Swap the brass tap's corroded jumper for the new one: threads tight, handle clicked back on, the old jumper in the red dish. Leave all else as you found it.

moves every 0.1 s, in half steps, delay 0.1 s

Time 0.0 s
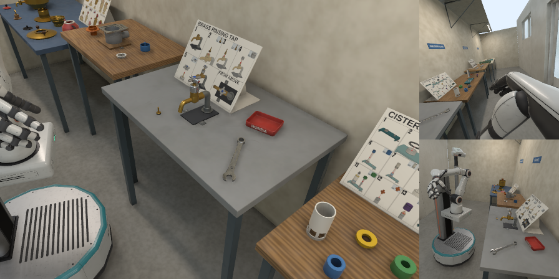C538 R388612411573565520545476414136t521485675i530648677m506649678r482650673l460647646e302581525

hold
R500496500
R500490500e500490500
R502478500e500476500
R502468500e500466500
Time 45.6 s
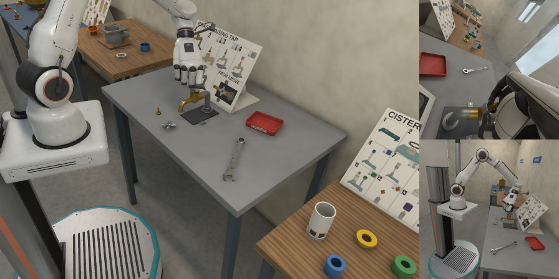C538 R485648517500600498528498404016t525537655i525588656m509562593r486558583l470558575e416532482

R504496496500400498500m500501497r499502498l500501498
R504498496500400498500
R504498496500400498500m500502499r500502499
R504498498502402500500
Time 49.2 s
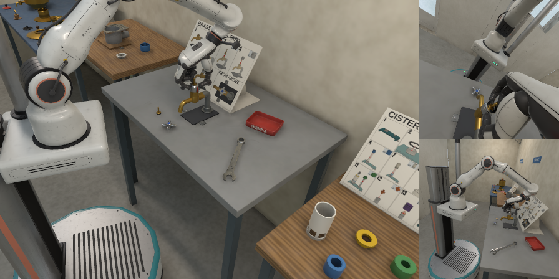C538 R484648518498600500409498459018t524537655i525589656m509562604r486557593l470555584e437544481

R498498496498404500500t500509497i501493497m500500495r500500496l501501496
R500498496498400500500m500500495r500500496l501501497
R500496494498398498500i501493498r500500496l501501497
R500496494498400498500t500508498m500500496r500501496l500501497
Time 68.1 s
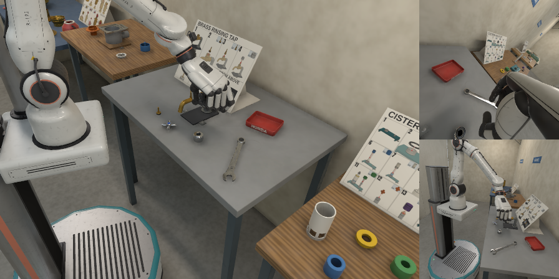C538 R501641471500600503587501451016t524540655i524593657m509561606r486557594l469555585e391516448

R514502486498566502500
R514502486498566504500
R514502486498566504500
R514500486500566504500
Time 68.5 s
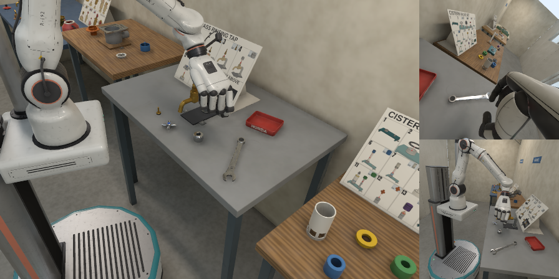C538 R505641468501600503553502415016t524540655i524593657m509561606r486557594l469555585e403519454

R514502486500566504500
R514502486498566504500
R514502486498566506500
R514502486500566504500
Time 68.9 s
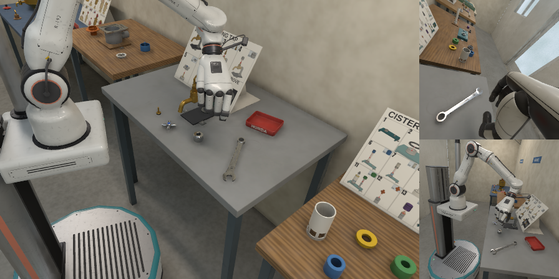C538 R508641465500600502506502400016t524540655i524593657m509561606r486557594l469555585e417524460

R514502486500566504500
R514502488500566504500
R514502488500566504500
R514502486502564504500
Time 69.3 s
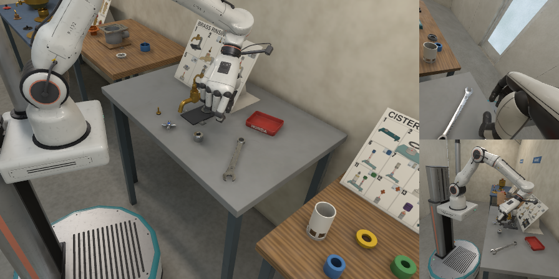C538 R512641462499600501458500409016t524540655i524593657m509561606r486557594l469555585e432533462

R516502486502566502500
R516502486500566502500
R516502488500566504500
R518502488502566502500
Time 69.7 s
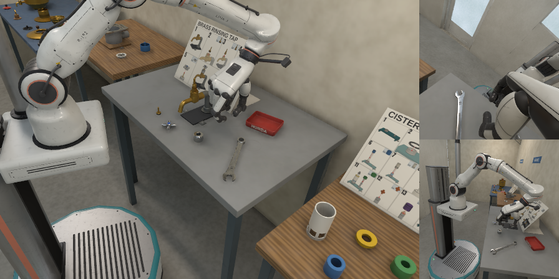C538 R516641459498600500420499441016t524540655i524593657m509561606r486557594l469555585e445543460

R518502486502566502500
R516504486502564502500
R518508486502566500500
R518530488500562500500
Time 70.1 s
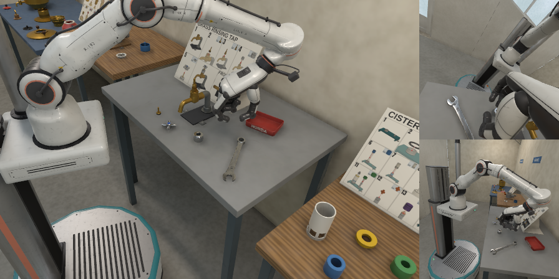C538 R520642456497600500401497486016t524540655i524593657m509561606r486557594l469555585e454553454

R516562488502556500500
R512592492502544500500
R506604494502528498500
R502594498504514496500
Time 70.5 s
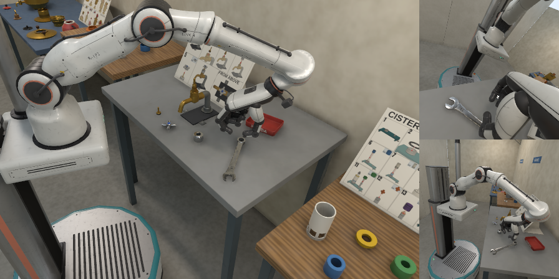C538 R523657454495600500403495524016t524540655i524593657m509561606r486557594l469555585e461562448

R502572500504508496500
R502544500504506496500
R500520500
hold
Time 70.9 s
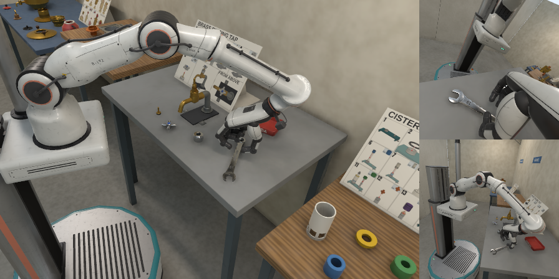C538 R524671454495600501405495530016t524540655i524593657m509561606r486557594l469555585e465570446

hold
hold
R492518496500498500500
R486538492
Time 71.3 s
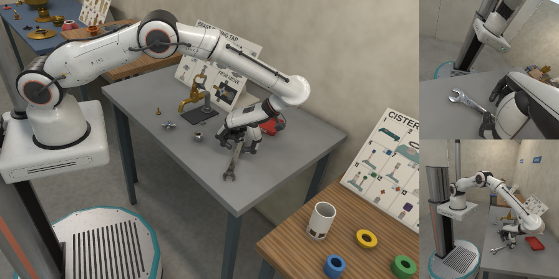C538 R524671454497600502405496530016t524540655i524593657m509561606r486557594l469555585e464569446

R486546492
R492538496
R496520498
hold
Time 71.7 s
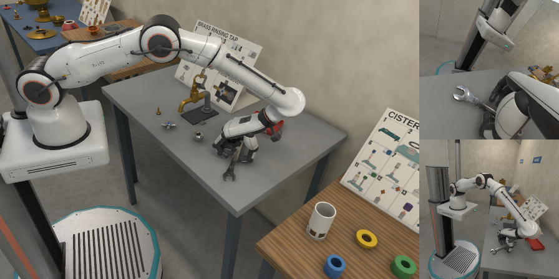C538 R522681452496600501404496529016t524540655i524593657m509561606r486557594l469555585e465572445

hold
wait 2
R498500500500498500500
R498504500
R498506502
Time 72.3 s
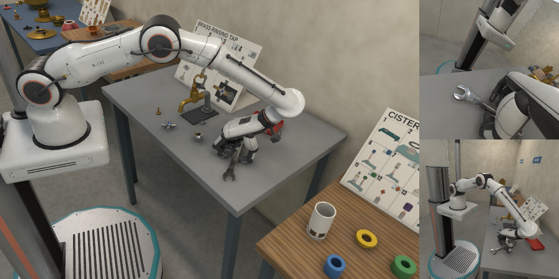C538 R522681452496600501404496529016t524540655i524593657m509561606r486557594l469555585e466572445

R498506500
R498498500
hold
hold
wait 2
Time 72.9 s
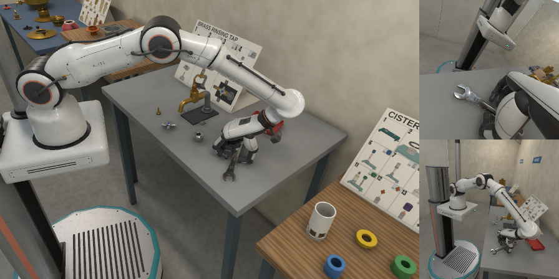C538 R522681453496600501404496528016t524540654i524593657m509561606r486557594l469555585e466572445

hold
R498500500t500502500i500498500
Rt500503499i500497499m500500499r500500499l501500499
Rt501509498i502492497m500500496r500500497l501501497
Rt501514495i502487494m500499495r500500496l501501496
Rt502516494i503486493m500500495r500500496l501501496
Rt501511496i502490496m500500495r500500496l501501496
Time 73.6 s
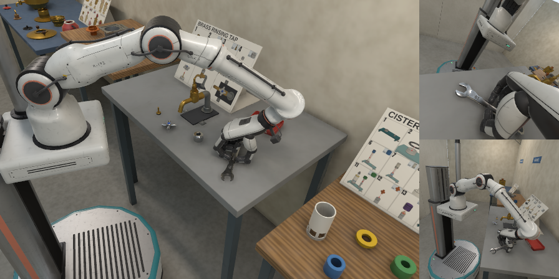C538 R522682453496600501404496528003t525549652i526585653m509561601r486557590l470556582e466573445

Rt501512495i502488495m500500495r500500496l501501497
Rt501513495i502486495m500500496r500501496l500501497
Rt501515494i502485494m500500496r500501496l500501497
Rt501516493i502484493m500500496r500501496l500501497
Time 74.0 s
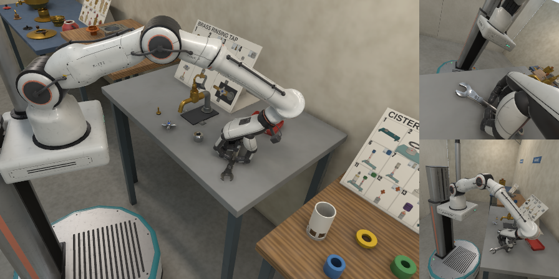C538 R522681453496600501404496528002t525550653i526585655m509561595r486558585l470558577e466572445

R498502500i503484492m500501496r500501496l500501497
hold
R498498500m500502498r499502498l500501498
R498480500
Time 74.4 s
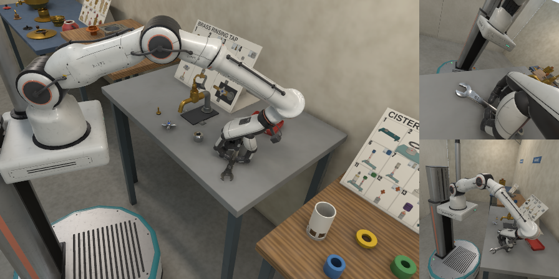C538 R522681453496600501404496528002t525550654i526585655m509562591r486559581l469559574e466572445

R498458500
R496440504500492498500m500501499r500501499
R494438510500482500500
R488458520500464502500
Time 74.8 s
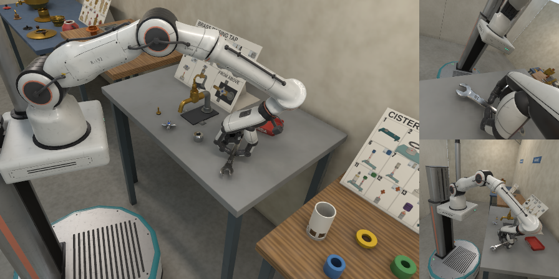C538 R522672453497600502403497524002t526551654i526585656m509564589r486560580l469560573e464568446

R485482526500448504500
R483494532498442504500
R483496534498438504500
R481496534500436506500
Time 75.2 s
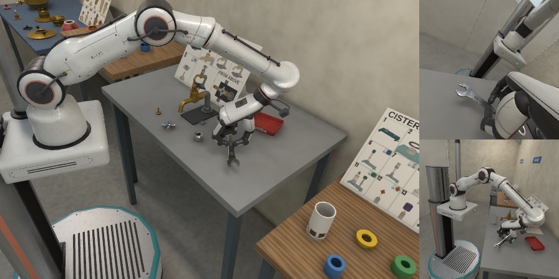C538 R519669459495600500401495487002t526551654i526585656m509564589r486561580l469560573e461564453

R483494534500438506500
R483494532500438504500
R483494532500438504500
R483494532500438506500
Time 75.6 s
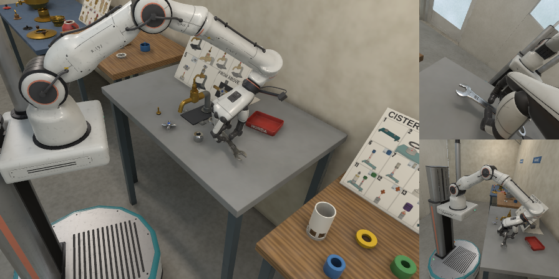C538 R515668465493600498418493443002t526551654i526585656m509564589r486561580l469560573e457559463

R483494532502438506500
R483496530502438506500
R485494530502440506500
R485494530502440506500
